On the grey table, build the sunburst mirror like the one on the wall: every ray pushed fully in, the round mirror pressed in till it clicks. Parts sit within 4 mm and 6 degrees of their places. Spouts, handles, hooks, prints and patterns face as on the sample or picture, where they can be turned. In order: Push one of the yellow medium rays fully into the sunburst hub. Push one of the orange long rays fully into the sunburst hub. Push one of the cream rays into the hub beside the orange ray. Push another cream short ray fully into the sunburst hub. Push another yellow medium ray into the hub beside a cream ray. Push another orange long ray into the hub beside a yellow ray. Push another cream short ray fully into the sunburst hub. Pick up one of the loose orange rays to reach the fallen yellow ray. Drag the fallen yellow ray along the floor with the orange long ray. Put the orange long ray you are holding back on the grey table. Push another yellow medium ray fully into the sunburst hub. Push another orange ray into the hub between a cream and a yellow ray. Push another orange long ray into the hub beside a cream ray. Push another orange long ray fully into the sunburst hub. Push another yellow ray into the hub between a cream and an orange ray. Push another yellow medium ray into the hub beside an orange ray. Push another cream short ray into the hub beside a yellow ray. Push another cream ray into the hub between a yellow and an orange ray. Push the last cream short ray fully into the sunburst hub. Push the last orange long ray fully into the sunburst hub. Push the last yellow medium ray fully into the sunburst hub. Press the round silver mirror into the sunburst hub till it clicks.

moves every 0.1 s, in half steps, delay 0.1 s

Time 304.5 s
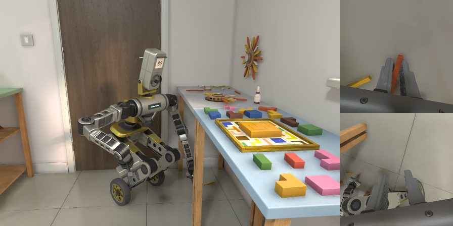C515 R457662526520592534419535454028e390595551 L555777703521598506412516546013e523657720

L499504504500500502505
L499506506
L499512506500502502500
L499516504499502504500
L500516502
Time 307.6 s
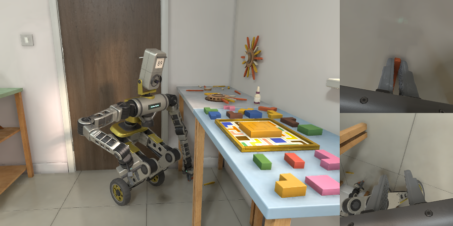C515 R457662526520592534419535454028e390595551 L545782731511598513424500565016e523657720

hold
L500500498502500500500
L498500500507500497500
L498500500510500491500
L500500500512500488500
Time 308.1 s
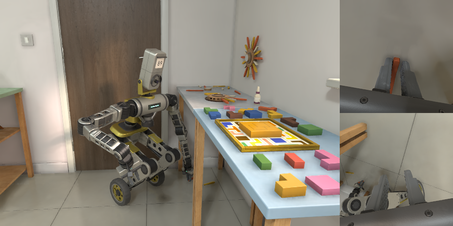C515 R457662526520592534419535454028e390595551 L545782731513598516425499566016e522657720

L502502500514500486500
L504502501517500485500
L502500500512500490500
hold
L500500500502500498492
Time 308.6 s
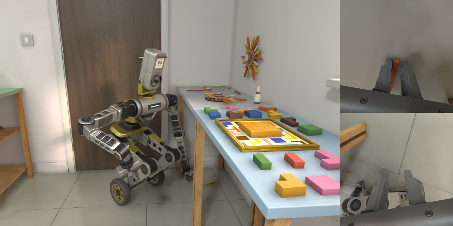C515 R457662526520592534419535454028e390595551 L545782732523593527424500565016e517660716

hold
hold
hold
L500502500500500502497
hold
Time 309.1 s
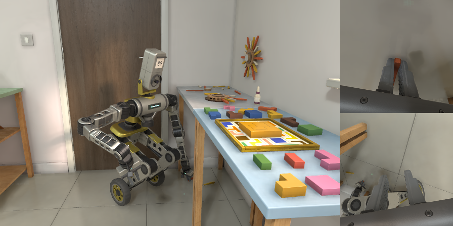C515 R457662526520592534419535454028e390595551 L545782731524593528424500565010e517660716

hold
L502494500498504502500
L504486499495506505500
L508476499494512511500
L509472497493518515500
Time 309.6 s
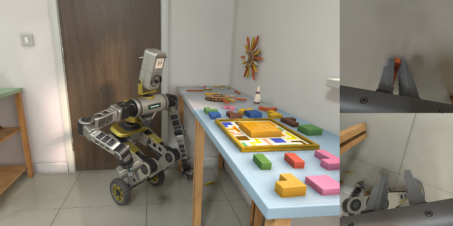C515 R457662526520592534419535454028e390595551 L546780731521594525426499567009e519658721

L508470501493526517500
L508472503495530519500
L509474506497532518500
L511478506499532516500
L511480508501532516500
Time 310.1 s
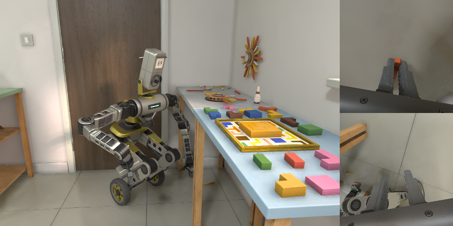C515 R457662526520592534419535454028e390595551 L548772732511598517447491584009e528649734

L511482508501534516500
L513484508502534514500
L515486509504534513500
L517488509506534513500
L519488509506534513500
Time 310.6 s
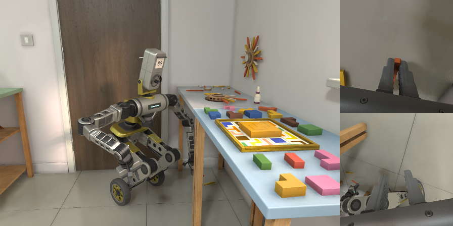C515 R457662526520592534419535454028e390595551 L552768734503598518478483596009e538643734

L521488508506534511500
L521490508506534511500
L521494506506534511500
L525494506507534509500
L526496504507536507500
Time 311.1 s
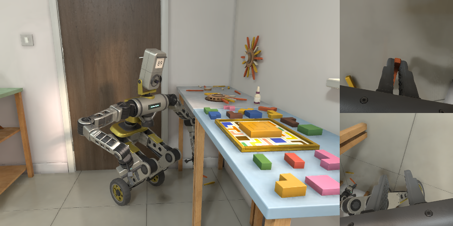C515 R457662526520592534419535454028e390595551 L557765736499597523511477597009e543641731

L526496502509536508500
L526498500509534506500
L528498501509532506500
L525502498508530503500
L523504496506526503500
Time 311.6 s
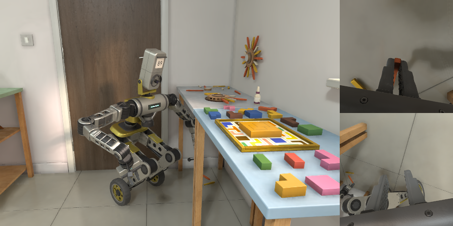C515 R457662526520592534419535454028e390595551 L565764737502595531542471586009e544643727

L515504496504518503500
L509502495502510500500
L504500499
L502500500500502500500
hold
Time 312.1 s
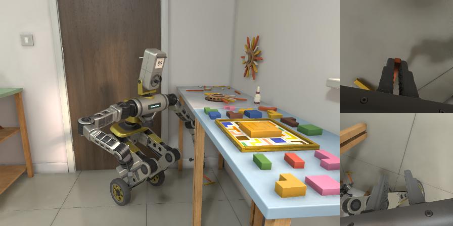C515 R457662526520592534419535454028e390595551 L568765736505594533552470580009e544644723

hold
L501500496
L504500490502502498500
L508502487
L509502485502502498500
L511500486504504499500
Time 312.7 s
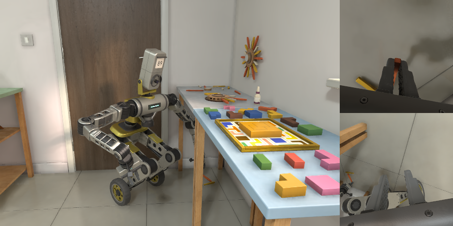C515 R457662526520592534419535454028e390595551 L569765734506594534553469579009e544645722

L511500484504504499500
L511500484504504499500
L509500483
L511502486504506499500
L511502486504508501500
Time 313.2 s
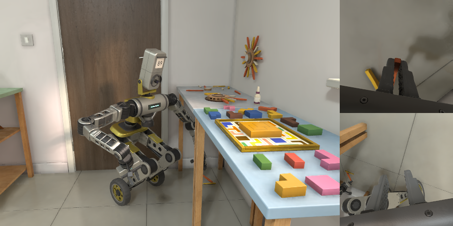C515 R457662526520592534419535454028e390595551 L571765730508593536556466576009e545646718

L509502481504512503500
L513500482506514501500
L510498477508520501500
L510496475508522501500
L508496475506524503500
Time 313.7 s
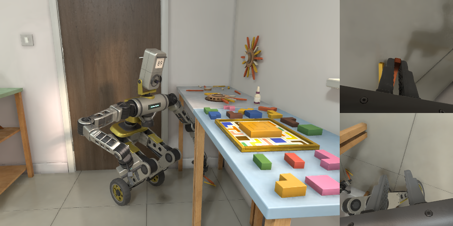C515 R457662526520592534419535454028e390595551 L574765725512591540565462566009e544648713

L504496476506526503500e513494486
L502494478506528503500e513494492
L499496480505528505500e509494495
L499496484505526505500
L497496483505526505500
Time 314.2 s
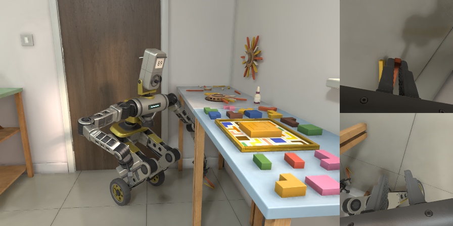C515 R457662526520592534419535454028e390595551 L576764719520589541579461546010e547647710

L492494485503526505500
L492494488503528505500
L493496491503524505500
L493498493501520504500
L494496497501514504500
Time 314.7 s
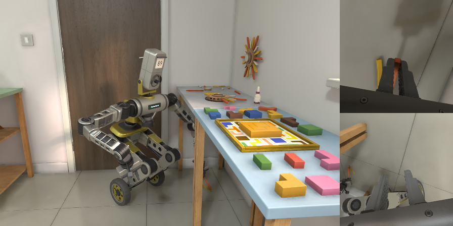C515 R457662526520592534419535454028e390595551 L574763715526588539590463524010e549645711

L494498497501510504500
hold
hold
hold
L503500509
L505500517500500502500
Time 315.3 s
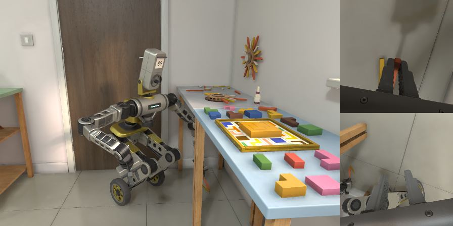C515 R457662526520592534419535454028e390595551 L573762714527589538592465517010e550644712

L505500529499500504500
L502498535499500506500
L496498538499500506500
L488500535499500506500
L480500523499498506500
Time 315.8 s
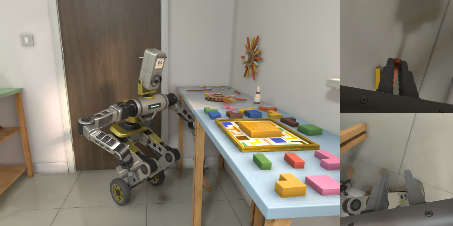C515 R457662526520592534419535454028e390595551 L574762722524590537593468517009e550642715

L470498511499496506500
L463498502497492506500
L460500499497490506500
L458502497497490508500
L458502497497488508500
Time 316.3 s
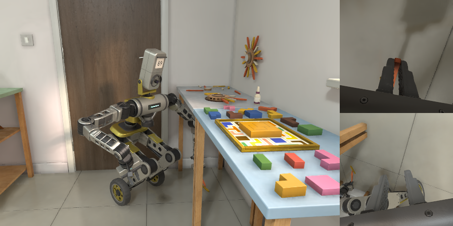C515 R457662526520592534419535454028e390595551 L565762725517592536594474522010e550641719

L458500497497488508500
L458500497497490508500
L460500497497490508500
L458500495497488508500
L458500495495488507500
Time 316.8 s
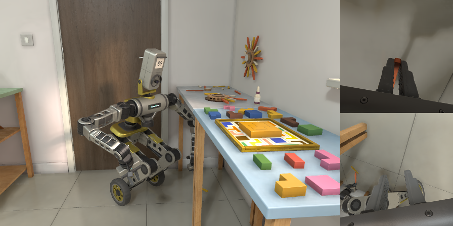C515 R457662526520592534419535454028e390595551 L554762724507594535592481533010e550640722

L458500495495488507500
L460500495497490506500
L464500494497490506500
L472500497497492506500
L484500499
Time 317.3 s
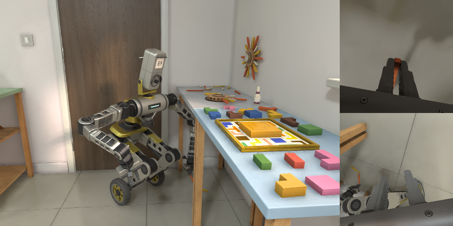C515 R457662526520592534419535454028e390595551 L543762723498595531589487543010e549640724

L492500499500498502500
hold
hold
L500494510494500497500
L502488523491496494500
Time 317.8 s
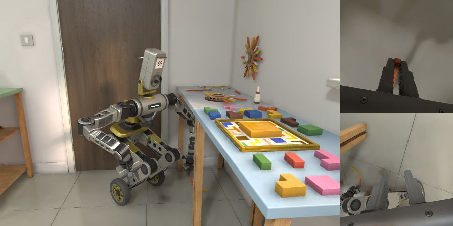C515 R457662526520592534419535454028e390595551 L541762723496595531588489545009e549640725

L504482539488490490500
L506482546482482487500
L511484544480476486500
L514488537482474487500
L517492531484472487500
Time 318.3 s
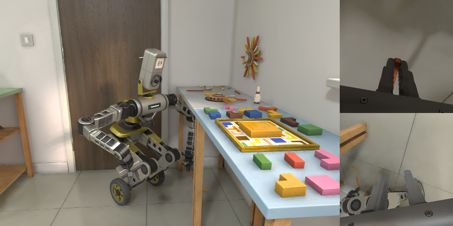C515 R457662526520592534419535454028e390595551 L542758732502598517581488558009e547633737

L518496525486470487500
L521498522488470488500
L521498518488470488500
L524500514490470488500
L523500510492472488500
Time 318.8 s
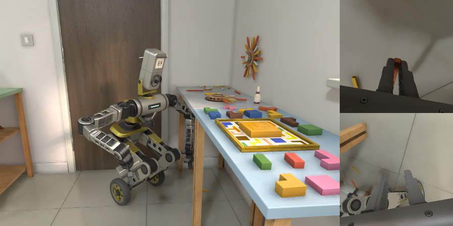C515 R457662526520592534419535454028e390595551 L548756739510599506561489579009e541630746

L517500507493480491500
L509500506497488495500
L506502501498494498500
hold
hold
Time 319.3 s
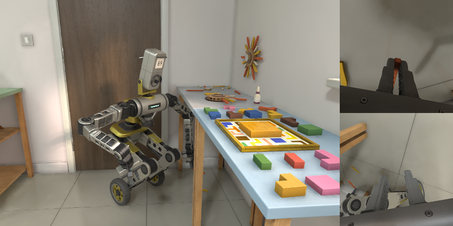C515 R457662526520592534419535454028e390595551 L552756741516599503546490588009e537631748

hold
L496500501
L483506503502498500500
L460518509504494499500
L434528517507492497500
L408532529509490497500
